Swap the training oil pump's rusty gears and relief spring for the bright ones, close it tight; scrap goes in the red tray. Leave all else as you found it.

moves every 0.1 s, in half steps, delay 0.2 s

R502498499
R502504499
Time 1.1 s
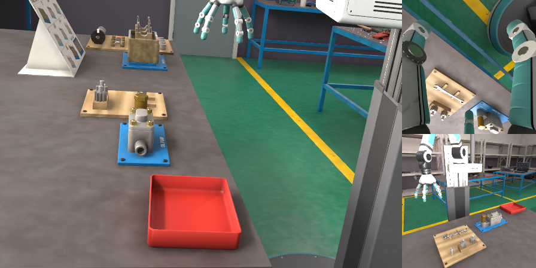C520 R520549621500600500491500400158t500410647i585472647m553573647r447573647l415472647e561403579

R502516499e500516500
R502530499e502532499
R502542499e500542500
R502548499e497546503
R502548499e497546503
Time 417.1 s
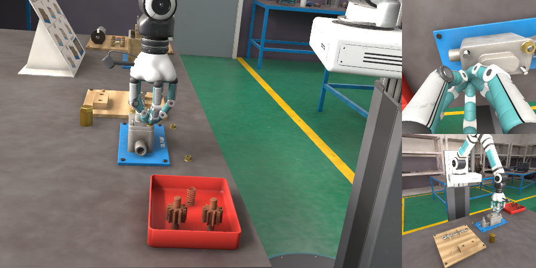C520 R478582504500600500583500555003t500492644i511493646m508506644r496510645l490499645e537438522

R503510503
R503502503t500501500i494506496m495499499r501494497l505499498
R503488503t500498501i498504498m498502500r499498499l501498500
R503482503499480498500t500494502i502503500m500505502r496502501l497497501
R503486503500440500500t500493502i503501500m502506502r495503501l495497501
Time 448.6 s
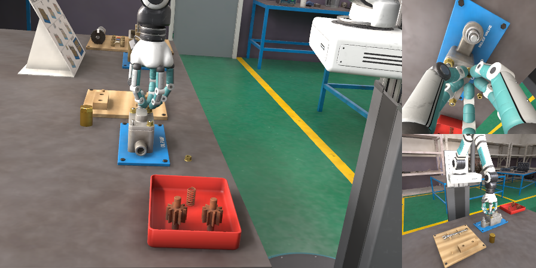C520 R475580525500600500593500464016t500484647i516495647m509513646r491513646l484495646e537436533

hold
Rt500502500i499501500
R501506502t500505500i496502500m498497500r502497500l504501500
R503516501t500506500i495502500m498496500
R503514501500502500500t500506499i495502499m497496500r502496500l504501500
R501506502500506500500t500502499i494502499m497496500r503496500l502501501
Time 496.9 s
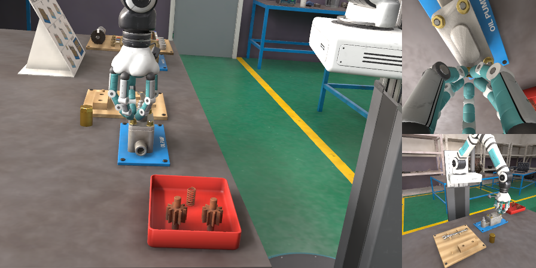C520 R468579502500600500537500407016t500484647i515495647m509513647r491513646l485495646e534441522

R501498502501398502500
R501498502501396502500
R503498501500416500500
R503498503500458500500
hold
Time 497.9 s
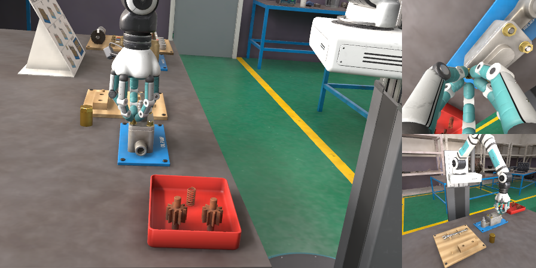C520 R469581502500600500599500487015t500485647i515495647m509513647r491512646l485495647e534442522

R503500501500546500500t500499500i500499499m500499499r503496500l505501500
R504502500500584500500t500504498i494501497m497494497r502497498l505501498
R503502501498600501500t500511494i485505491m491488490r507490492l513504491
R503502501498604501500t500517490i478509486m485481485r511483486l520506485
R503502501499604498500i480510486m485483485r510484487l519505486
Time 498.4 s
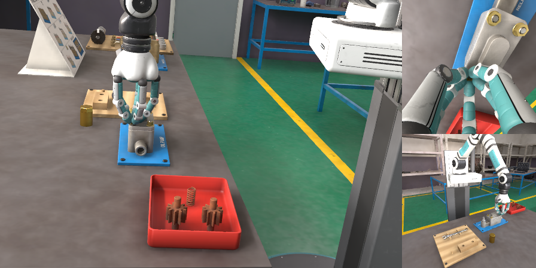C520 R468582502500600500585500447009t500487647i512494647m509510647r494510647l489497647e533443521

R504506500499604498500t500509494i486506491m490488491r507489492l513504491
R502506499500604500500t500509494i486506490m490488490r507488491l514504491
R503506501500604500500t500500502i503500502m500503502r497503502l497498502
R503506501500604500500t500502501m500503501
R503506501500604500500t500503501
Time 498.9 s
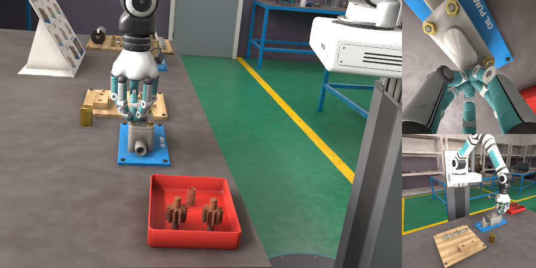C520 R468582502500600500515500401002t500491645i509496645m507507645r495508644l491498645e533442522

R503506501498604501500t500503499i498501499m498498499r500499500l502500499
R504506500498604501500t500507496i491503495m494492495r504493496l509502495
R504506500499604498500
R502506499499604498500
R503506501498604501500m495494496
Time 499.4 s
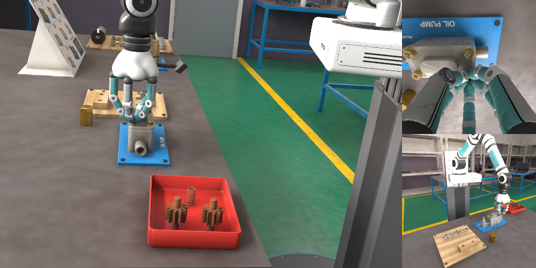C520 R468582503500600500421500439005t500491647i511496646m507509646r494510646l489497646e533442522

R503506501499604503500
R503506501500604500500
R503506501500604500500
R503506503500604500500
R503506501500604500500
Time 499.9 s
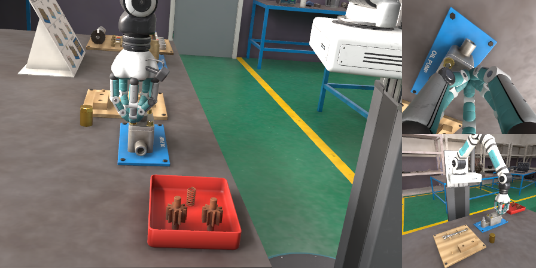C520 R468582502500600500405500531004t500491646i511497646m506508646r494509646l490498646e533443522

R503506501500606500500
R503506503500604500500
R503506503498604501500
R504506500500604500500
R504506500500604500500
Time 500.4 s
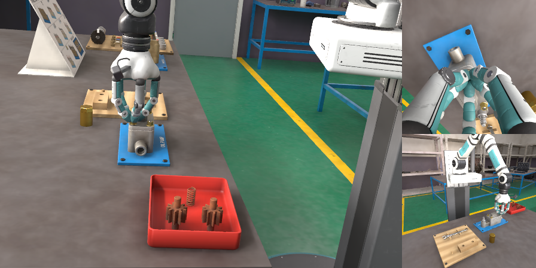C520 R468582503500600500471500596004t500492646i511497646m506508646r494509646l490498646e533443522

R504506500500604500500
R505506502500604500500
R504506500500604500500
R504506500500586500500
R504506500500544500500
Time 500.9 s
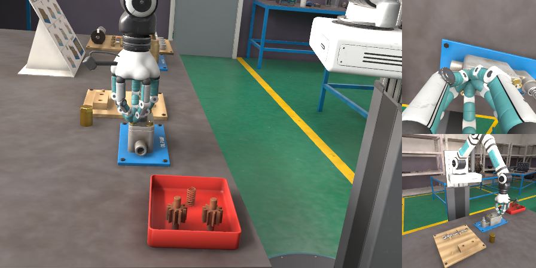C520 R468582503500600500563500578004t500492646i511497646m506508646r494509646l490498646e533442522

hold
hold
R504494500
R504484500499494498500t500502498i495501497m497496497r502496498l505500498
R503484503500458500500t500497499i500500499m500501499r499500499l499499499
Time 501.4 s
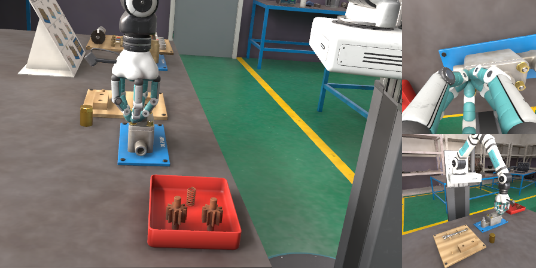C520 R468582502499600500582500557004t500491646i511497646m506508646r494509646l490498646e533442522

R502490504500420500500t500494500i504499500m503504500r497503501l496498501
R501496502500402500500t500494501m503504501r497504501l495498501
R501498502500398500500t500496501
R501498502500396500500t500498500i502499500l498499500
R503498501500396500500
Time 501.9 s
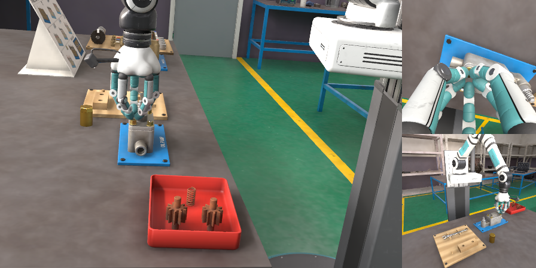C520 R469580502500600500536500593013t500485647i514496646m509511646r491512646l486496647e534441522

R503498501498398501500
R501498502498398501500m500501500
R501498502500398500500
R501500502500396500500
R501500502500396500500
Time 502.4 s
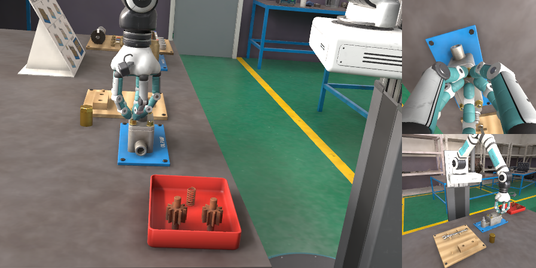C520 R468580503500600500443500582016t500484646i515495646m509513647r490513647l485495646e534441522

R501498502500398500500
R503498501500398500500
R503498501500398500500
R503498501500396500500
R503498501500396500500
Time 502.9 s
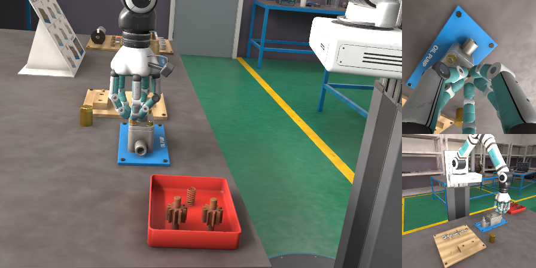C520 R468580502500600500400500499016t500484646i515495646m509513647r490513647l485495646e534441522

R503498501500398500500
R501498502498398501500
R501498502498398501500
R503498501500398500500
R503498501501396502500
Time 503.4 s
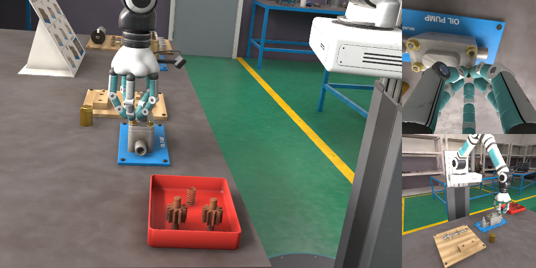C520 R468580502500600500436500423016t500484646i515495646m509513647r490513647l485495646e534441522

R503498501501396502500
R503498501500398500500
R503498501500398500500
R503498501500398500500
R503498501500396500500
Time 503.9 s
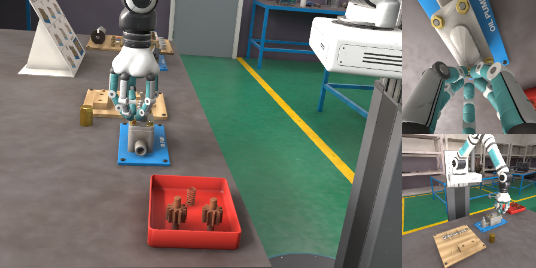C520 R468580502500600500537500407016t500484646i515495646m509513647r490513647l485495646e534441522

R503498501500396500500
R501498502500398500500
R501498502500418500500
R503498503498458501500
R503498503498488501500
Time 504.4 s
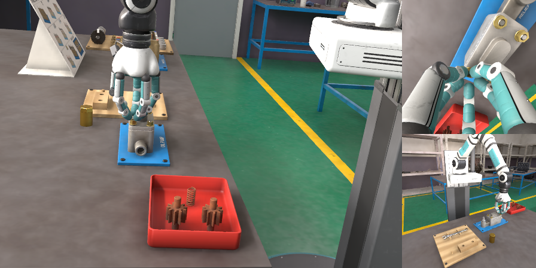C520 R468580502500600500597500476016t500484646i515495646m509513647r490513647l485495646e534441522

hold
hold
R503510501t500503500i498501500m498497500r502497500l503501500
R503518501t500505500i496501500m497495500r503496500l504501500
R503514501500502500500r503496500l504501500
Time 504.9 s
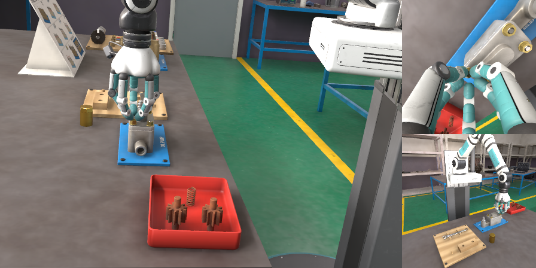C520 R469580502500600500599500487016t500484646i515495646m509513647r490513647l485495646e534441522

R503504501500512500500i496502500m497495499r503495499l505502500
R503500501500546500500t500499500i501500500m500499499r501499499l505502500
R503502501500582500500t500506496i492503495m494491494r506492494l508503495
R503502501500600500500t500513492i483506488m488484487r511485488l516505488
R503502501500604500500t500518489i478510484m483479482r514479483l522506483
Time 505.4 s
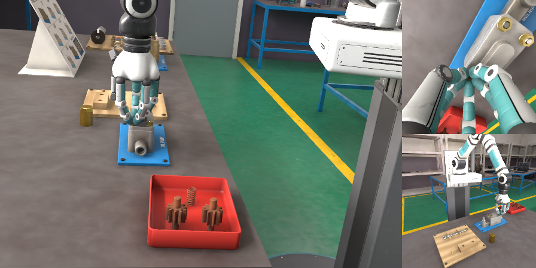C520 R468582502500600500593500464010t500487647i513495647m508510648r493510647l488497648e533443522

R503502501500604500500t500513493i485507490m486484487r510485489l516504489
R503506501500604500500t500508495i488505492m490489491r506489492l512504492
R503506501500604500500t500497502i504499502m499502501r497503502l497499502
R503506501499604498500t500501502m497499501
R503506501499604498500m499502501
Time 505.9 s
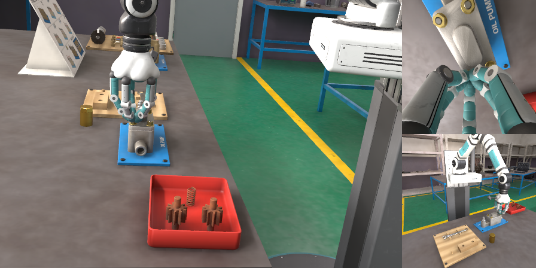C520 R468582502500600500524500403002t500491645i510496644m507507646r496507644l491497645e533443521

R505506502500604500500t500503501
R505508502500604500500t500504500
R507510501498604501500i499500499m497497498r500498499l503499499
R504510500498604501500t500506496i491503495m492490493r505492495l511502494
R504510500497604499500t500506496i489503495m492489493r506490494l512502494
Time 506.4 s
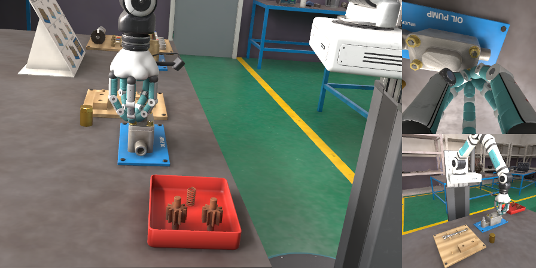C520 R468581503500600501434500425005t500493646i514496646m507510647r493511647l488498647e533443522

R504510498497604499500i489503494m492489493r507490494l513502493
R504510498500604500500t500507496i489503494m492490493r507490494l513503493
R504510498500604500500t500508495i488504493m491489492r507490493l514503492
R504510498498604501500t500509495m491488491r508489492l515504491
R504510500498604501500t500510494i486505492m490487490r509488491l516504490
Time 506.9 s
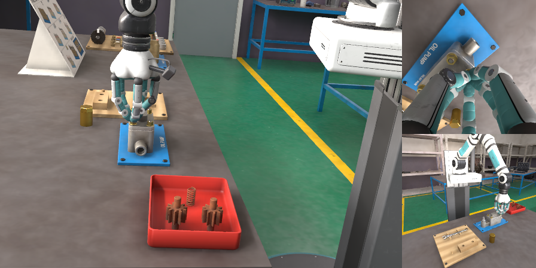C520 R468581503500600500401500512001t500493646i511496645m505507646r494508646l489498646e533443522

R504510500500604500500i485505491m490486489r510487490l517505489
R503510501500604500500t500511493i484505490m489485488r510486489l518505488
R503510501500604500500t500512492i484505489m489484487r511486488l519505487
R504510500500604500500t500513492i483506488m488483486r511485487l520505486
R504510500498604501500t500497501i501500501m501501500r500501501l501499500
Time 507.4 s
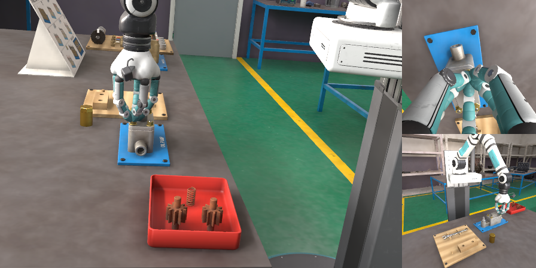C520 R468582503500600500453500588000t500494645i511497645m505507646r494508646l490498646e533443522

R504508500498604501500i498501502m501501501r502498502l504500501
R503508501499604498500r502498501
R503510501499604498500i495502500r504495501l507501501
R504510500500606500500i491503500r501498498l503500498
R504510500500586500500t500503498i488504497m497498498r505492495l510502494
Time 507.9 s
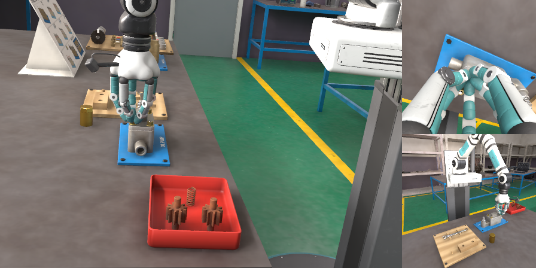C520 R468582503500600500546500589004t500491646i513495649m506507646r494510649l488497649e533443522

R504510500500544500500t500506497i488505492m494495496r507489492l513503492
hold
hold
hold
R503496501t500503498i490504493m495496497r505491494l511502494
